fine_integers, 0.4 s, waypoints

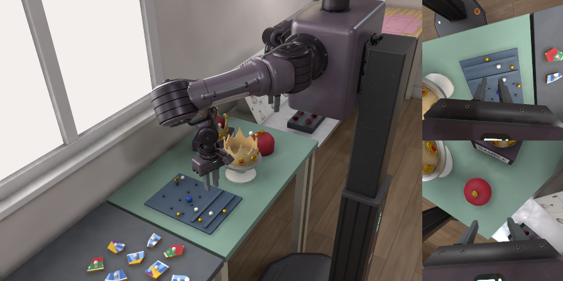R 351 -264 182, 0 0 -100, 70 -71 0, 66. L 325 240 122, 0 0 -100, 31 95 0, 24. Base. Camera -296 1084 966, 49 -68 -54, -83 -56 -5
35111,-26404,18235,29025,11970,-33,6560,32477,23959,12247,-4933,-31012,59,2414,0,0,0

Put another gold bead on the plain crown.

35104,-26398,18197,29030,11976,-40,6560,33060,30440,5508,84,-31437,31,2414,5,3,-1
